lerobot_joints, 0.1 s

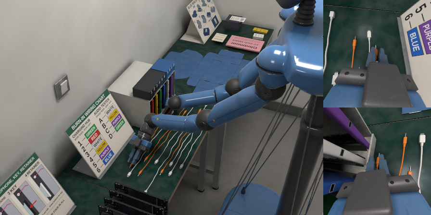R joints -22 31 46 -52 -79 111, 636 -181 20, 33 -70 -63, -94 -28 -17, 15. L joints -7 36 37 -52 -77 101, 641 324 18, 13 76 -64, 98 -17 0, 13. Torso joints 677. Base. Camera -48 1467 1395, 33 -71 -62, -91 -41 -1
{"right_j1.pos": -21.7, "right_j2.pos": 31.1, "right_j3.pos": 45.6, "right_j4.pos": -52.2, "right_j5.pos": -79.2, "right_j6.pos": 111.4, "right_grip.pos": 16, "left_j1.pos": -6.5, "left_j2.pos": 36.0, "left_j3.pos": 36.9, "left_j4.pos": -52.1, "left_j5.pos": -76.8, "left_j6.pos": 101.0, "left_grip.pos": 14, "t1.pos": 677.0, "forward.pos": 0.0, "left.pos": 0.0, "turn_left.pos": 0.0}

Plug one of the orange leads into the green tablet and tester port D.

{"right_j1.pos": -21.6, "right_j2.pos": 31.5, "right_j3.pos": 44.7, "right_j4.pos": -52.0, "right_j5.pos": -78.7, "right_j6.pos": 111.6, "right_grip.pos": 16, "left_j1.pos": -6.4, "left_j2.pos": 36.4, "left_j3.pos": 36.1, "left_j4.pos": -51.8, "left_j5.pos": -76.2, "left_j6.pos": 101.4, "left_grip.pos": 15, "t1.pos": 676.6, "forward.pos": 0.0, "left.pos": 0.0, "turn_left.pos": 0.0}
